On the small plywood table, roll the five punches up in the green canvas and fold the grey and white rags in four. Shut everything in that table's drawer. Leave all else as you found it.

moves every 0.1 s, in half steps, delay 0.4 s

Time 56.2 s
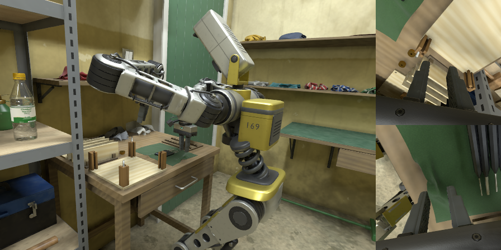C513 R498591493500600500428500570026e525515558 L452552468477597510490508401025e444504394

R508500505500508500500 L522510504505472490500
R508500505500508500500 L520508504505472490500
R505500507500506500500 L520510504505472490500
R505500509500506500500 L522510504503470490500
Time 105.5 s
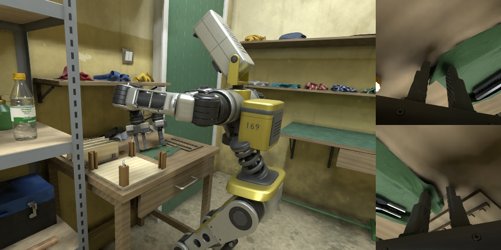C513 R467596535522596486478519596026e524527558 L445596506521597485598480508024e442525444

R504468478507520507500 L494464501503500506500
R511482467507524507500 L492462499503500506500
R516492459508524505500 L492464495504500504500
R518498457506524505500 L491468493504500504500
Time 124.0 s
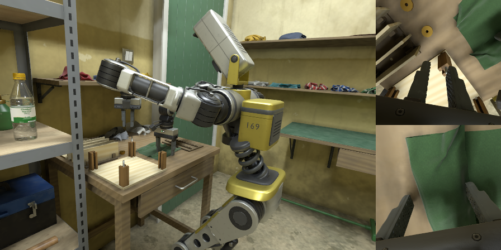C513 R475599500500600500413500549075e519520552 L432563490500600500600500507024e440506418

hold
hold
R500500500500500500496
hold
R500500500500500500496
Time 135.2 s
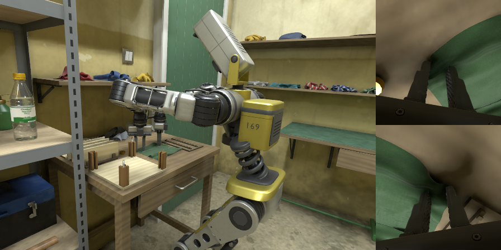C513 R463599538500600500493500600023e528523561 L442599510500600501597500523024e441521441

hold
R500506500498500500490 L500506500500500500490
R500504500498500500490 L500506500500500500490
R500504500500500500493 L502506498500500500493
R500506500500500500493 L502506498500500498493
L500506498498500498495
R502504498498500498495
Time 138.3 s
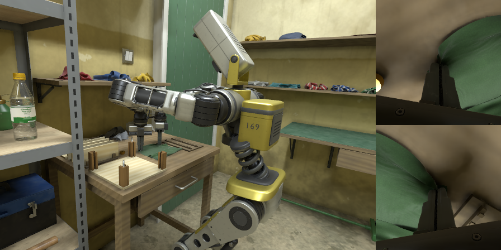C513 R464597537500600500493500600001e528521561 L443597509500600501597500523002e441520440

R513472489 L513472489
R515472489 L513472487
R515472489 L515472489
R515474489500500498500 L515474489
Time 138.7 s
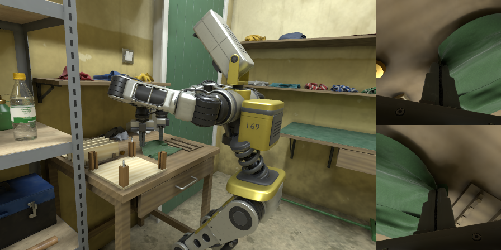C513 R466591536500600500493500600001e530517563 L445591508500600500597500523002e441517438

R517476488 L517476488
R519478486 L519478486
R521480486 L522480484
R522482484 L522482484
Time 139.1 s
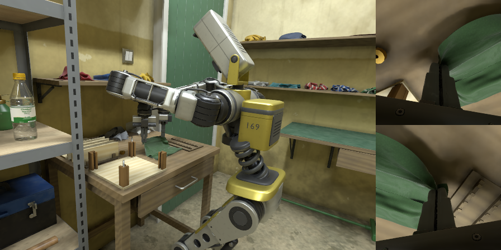C513 R469585533500600500493500600001e532514563 L448585505500600500597500524002e441513436

R522484482 L522482484
R522482484 L522484482
R524484484 L522486482
R526488482 L524488482
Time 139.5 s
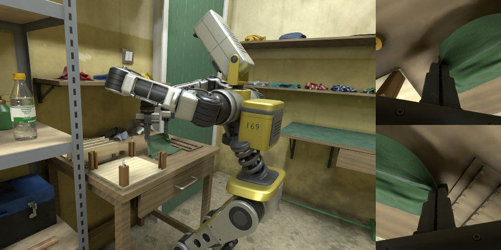C513 R474580529501600500493500600001e535511564 L454580501500600500597500524002e441510433

R526492480 L526490480
R524494482 L526494480
R522496484 L522496484
R519498486 L517496488e503488494
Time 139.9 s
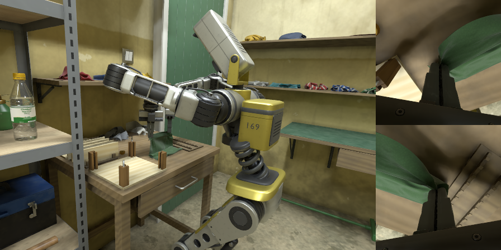C513 R479577526501600500493500600001e537508565 L458577498500600500597500524002e441508430

R515498489 L513498489
R509498493 L511500491
R504498496
hold
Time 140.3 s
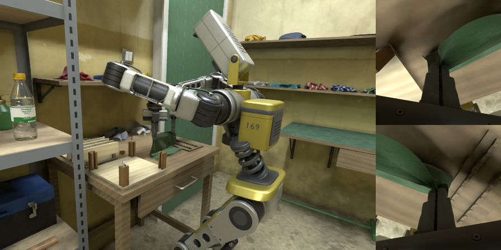C513 R483576523501600500493500600001e539507566 L463576495500600500597500524002e441506428

hold
hold
hold
hold
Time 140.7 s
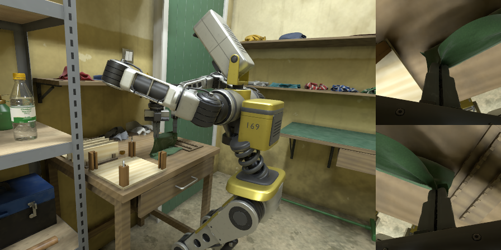C513 R485575522501600500493500600001e539506566 L464576494500600500597500524002e441505427

R504502498 L504500496
R507504495 L507502495
R511506491 L511504491
R515506489 L515506489
R521508486e504492498 L519508486
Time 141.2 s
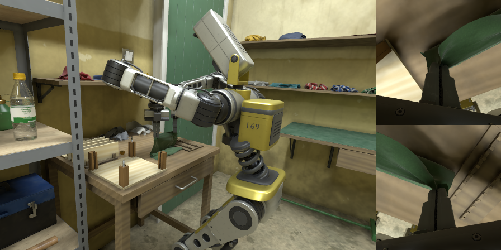C513 R485576521501600500493500600001e539506566 L464576493500600500597500524002e441505427

R524510484 L522510484
R522512484 L522512482
R522514484 L522514484
R522518484 L520518484
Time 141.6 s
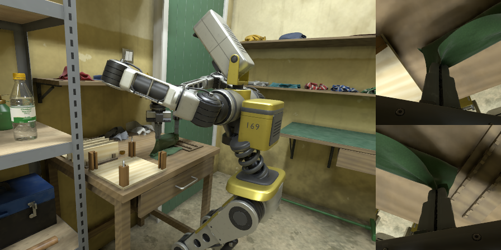C513 R488577519501600500493500600001e540506566 L468577491500600500597500524002e441506426

R519520486 L517520486
R517522488 L517522488
R517524490 L517522488
R515524489 L515524487
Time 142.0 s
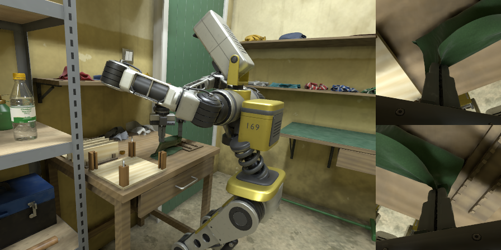C513 R493580516501600500493500600001e540506566 L472580488500600500597500523002e441507426

R513524489 L513526489
R511526491 L511528491
R511528493 L511528493
R509530495 L511528493e499508510
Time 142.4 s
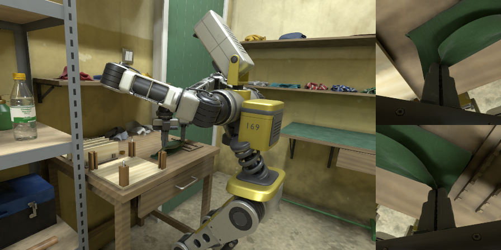C513 R497585513501600500493500600001e539508567 L476585485500600500597500524002e440508426

R509530495 L509528495e499506510
R506526497 L505526494
R502520498 L502522496
R502516498 L502516498
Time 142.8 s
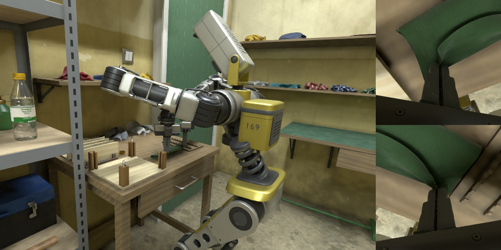C513 R499591511501600500493500600001e538511566 L478591483500600500597500524002e440511428

R502512500 L500512500
R500506500 L500506500
hold
hold
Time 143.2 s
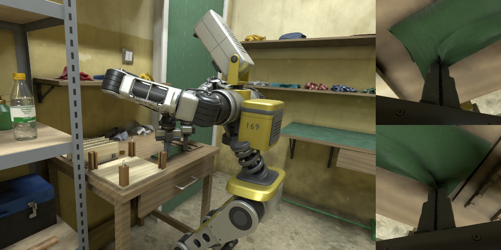C513 R500596511501600500493500600001e536513566 L479596483500600500597500524002e439513429

hold
R500500500500500500521 L500500500500500500520
hold
hold
hold
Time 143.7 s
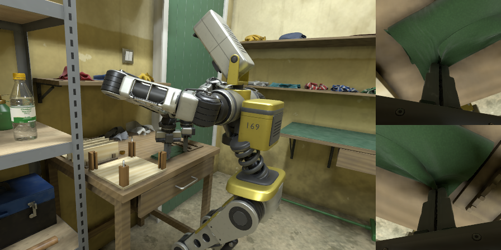C513 R500597511501600500493500600001e536514566 L479597483500600500597500524002e439514430

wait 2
R500494500500500500524 L498486500500502500540
R500490500 L496470500500502500540
R500484500 L496452502500504500540
R502478500 L494444501500508500528
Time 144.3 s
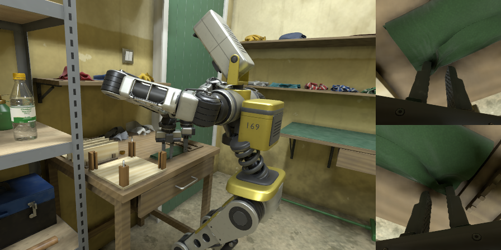C513 R500597511501600500493500600022e536514566 L479597483500600500597500524022e439514430

R500474500 L488446499500516502500
R500472500 L482452496501526506500
R498474502500502500500 L480458496501532506500
R496478502500504500500 L480464496501534506500
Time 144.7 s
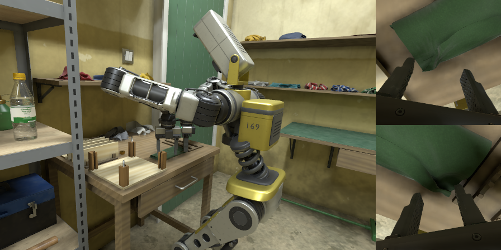C513 R500594511501600500493500600046e537512566 L478589483500600500598500521088e440509426

R492484501500508500500 L480468494501534508500
R490490501502510500500 L480468494501536508500e506482478
R490494501502512500500 L480468496499536506500e506482478
R488494503500512500500 L478468496499534506500
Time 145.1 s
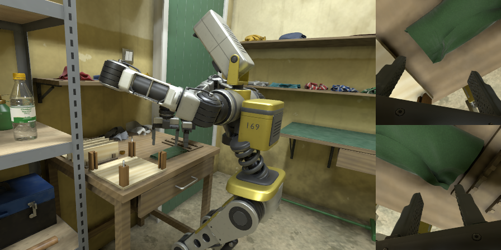C513 R499588511501600500494500600046e538509567 L475579482497600501600503501089e440505421

R488496503500512500500 L478468494501534506500
R488496503500512500500 L480468494501534506500
R488496503500512500500 L480468496501534508500
R488496503500512502500e496492496 L480468498501536508500
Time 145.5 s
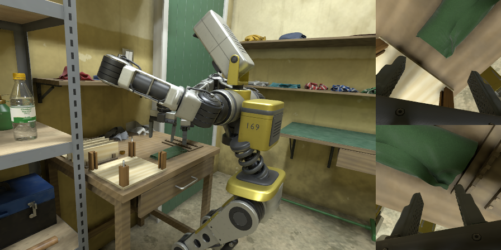C513 R497586511501600500502500600046e538508566 L470572481492600503596508475089e442502416

R488496501500512502500 L480466496501536506500
R486496501500510500500 L480468494499534508500
R486498499500510500500 L478472496497532512500
R488500497500512500500 L476474498494530518500
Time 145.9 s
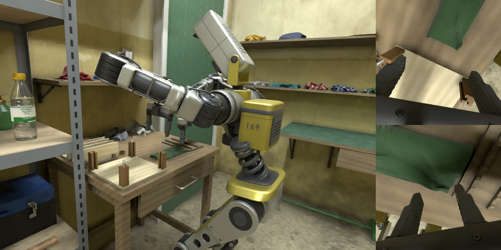C513 R495585512501600500511500599046e537508565 L466565480488599507586514451089e442501411

R486500495500512500500 L476476500494528520500
R487498493500512500500 L476478500494526522500
R487498491500512500500 L476478500494526522500
R485500491500512500500 L476476500494528522500
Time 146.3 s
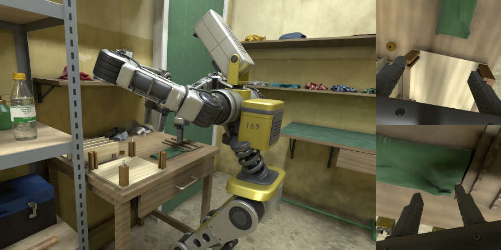C513 R492585512500600500519500598046e536507564 L461558479483598509570519431089e443500407

R485500491500510500500 L476476500492528521500
R485500491500510500500 L476478500492528521500e509486495
R485500491500512500500 L476478500494528522500e509486491
R485500491500512500500 L476476500494528522500
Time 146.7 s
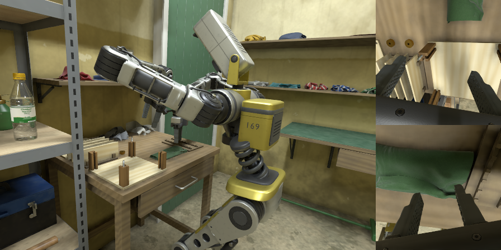C513 R489584510500600500528500596046e533507562 L456553479470595510551525418089e444497407

R485500491500512500500 L476476500494526522500
R487500491500512500500 L478478502492526521500
R485500489500512500500 L478476502492528519500
R485500489500512500500 L478476500494528520500
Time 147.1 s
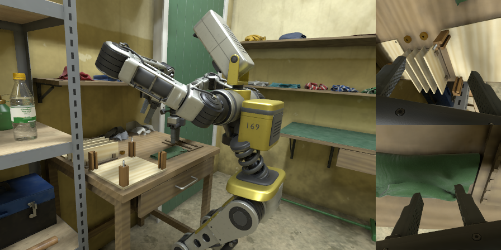C513 R485584508500600500536500593046e530507559 L451548479457589513528527408089e445495406

R485500491500512500500 L478476500494528522500
R485500491500510502500 L478476502494526522500
R485500491500510502500 L478476504494526522500
R485500491500512500500 L478476502494528522500
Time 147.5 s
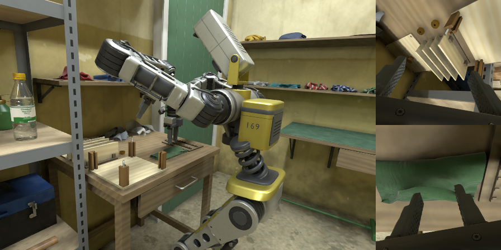C513 R482584506500600500545500589046e527508557 L446543479447583518504524403089e446495402

R485500491500512500500 L478476502492528521500
R487502491500512500500 L478476502494528522500
R489508491500510500500 L480476502494528522500
R491514493500508500500 L480476502494526522500
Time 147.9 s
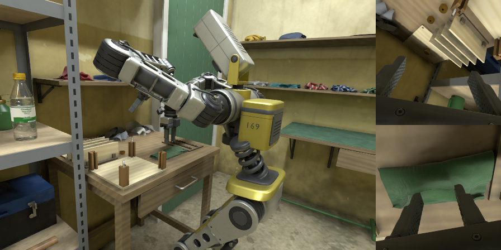C513 R479584504500600500552500586046e525508554 L441538479439575526481518404089e447496398

R492520495 L480476502492526521500
R494526497 L480476502492528519500
R496526500 L482480502494524518500
R500522500 L486482503497520516500e508508475
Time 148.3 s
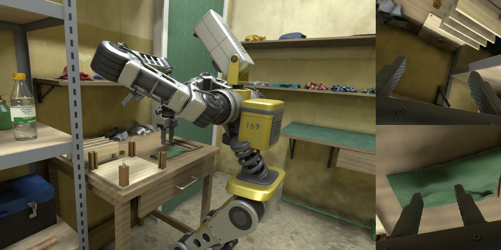C513 R476586501500600500559500581046e522509552 L436532480434565537456507410089e448498392

R500518500 L490488501497514512500
R500512498 L494490501497510508500
R498506500 L496496500
R500502500
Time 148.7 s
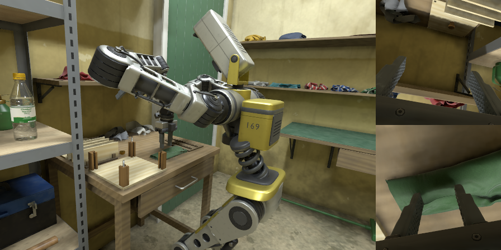C513 R475591501500600500560500580046e521512552 L432528480433558546442497419089e449501386

hold
hold
R500502500
R502506498
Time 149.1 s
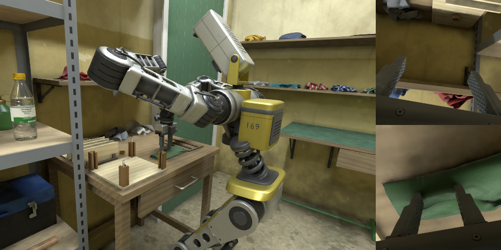C513 R475593501500600500560500580046e520513551 L431526480433556549437493423089e450502384

R504512496
R509512495
R513510491
R517508488
R519506486
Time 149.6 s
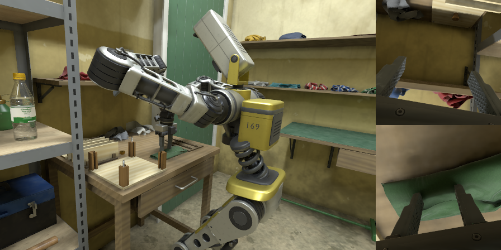C513 R475594501500600500560500580046e520513551 L431526480433556549437493422089e450502384

R519502486
R519502486
R519504486e497490492
R517508488e497496494
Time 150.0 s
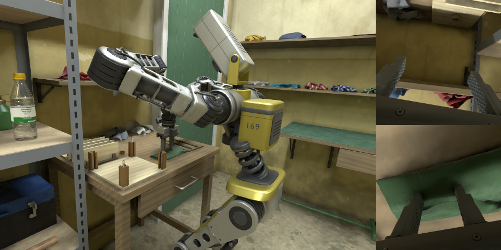C513 R478596499500600500560500580046e520514551 L431526480433556549437493422089e450502384

R517512488e496502496
R519514486
R524516484
R526516482
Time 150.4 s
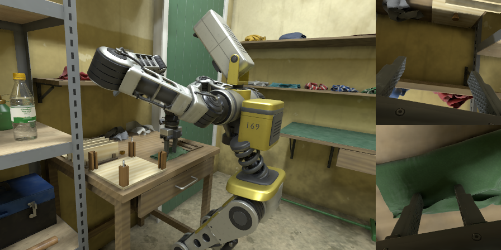C513 R483596496500600500559500580046e520512550 L431526480433556549437493422089e450502384

R523514486500500496500
R523514486
R522502484
R519498486
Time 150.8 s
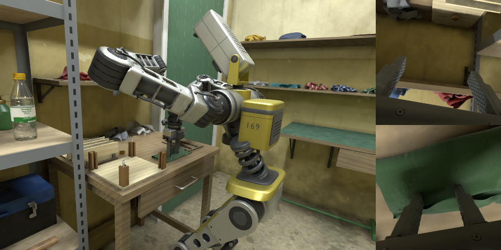C513 R486597493498600500560501580046e519511549 L431526480433556549437493422089e450502384

R519500486
R519500486
R520500484
R517496488
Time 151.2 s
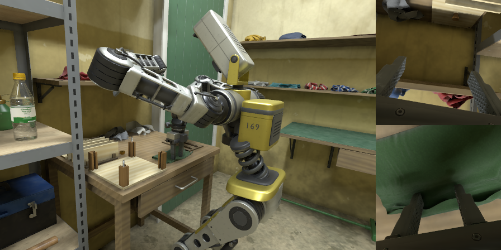C513 R491598490500600500560500580046e518512548 L431526480433556549437493422089e450502384

R513490489
R509482495
R504478496
R502480498
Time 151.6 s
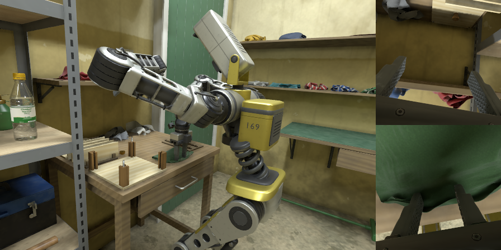C513 R495598486500600500560500580046e518511547 L431526480433556549437493422089e450502384

R502482498
R502486498
R500492500
R500496500
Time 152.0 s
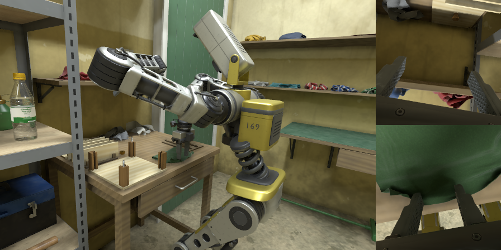C513 R497595485500600500560500580046e518509547 L431526480433556549437493422089e450502384

hold
hold
hold
R498498502500496500538
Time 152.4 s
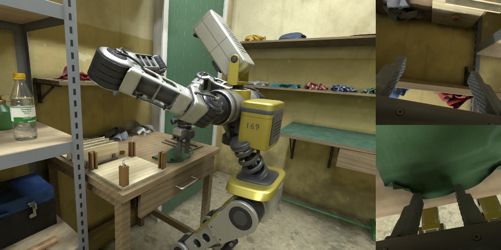C513 R497592485500600500560500580046e519508547 L431526480433556549437493422089e450502384

R496498504500492500500
R494496503500486500500
R491494505500480500500
R489492507500476500500
R487490509500472500500
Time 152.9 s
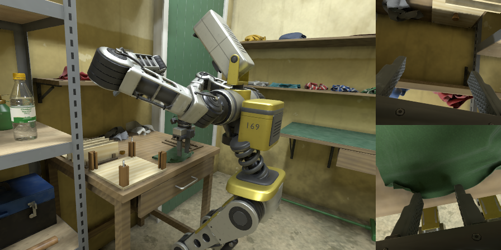C513 R497592485500600500558500581070e519508547 L431526480433556549437493422089e450502384

R487490509500470500500
R487490509500470500500
R487490509500470500500
R487490509500470500500
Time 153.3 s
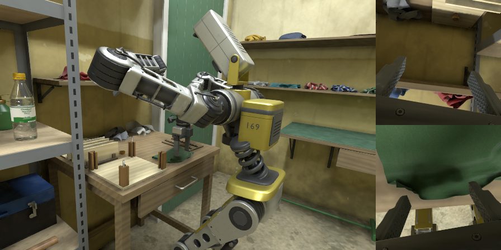C513 R495590486500600500545500589084e520508548 L431526480433556549437493422089e450502384

R487492509500470500500
R487496509500470500500
R487498509500472500500
R487500509500472500500
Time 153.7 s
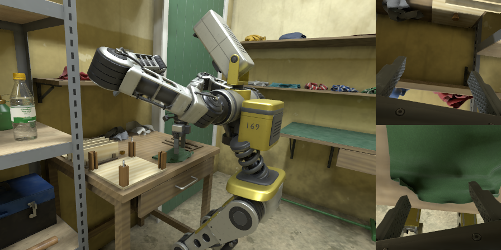C513 R492588488500600500523500597084e521508550 L431526480433556549437493422089e450502384

R487502509500470500500
R487502509500470502500
R487502509500470502500
R487502509500470500500
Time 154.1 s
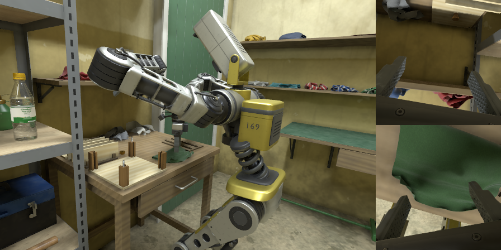C513 R489587490500600500501500600084e521509551 L431526480433556549437493422089e450502384

R487502509500470500500e500500500
R487502509500470500500
R487502509500470500500
R489504509500470500500
